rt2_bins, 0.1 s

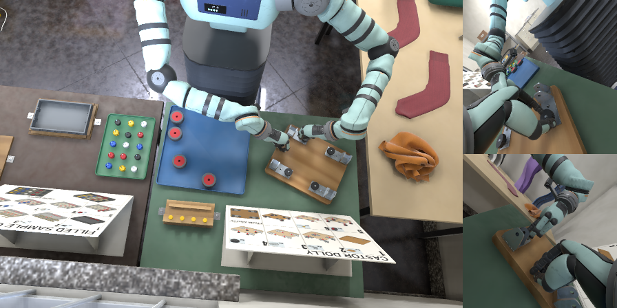R 425 244 26, 7 26 -96, 21 94 27, 0, tips 8 36 100, 18 38 104, 2 42 104. L 386 327 37, 1 0 -100, 4 100 0, 8, tips 21 -24 104, 13 -54 105, 5 -36 56. Base. Camera 841 56 1065, -33 2 -94, -13 99 6

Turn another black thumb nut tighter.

0 128 128 128 128 128 128 255 128 128 128 128 128 128 128 128 128 128 128 128 128 128 86 255 128 130 130 128 126 130 128 128 128 128 128 128
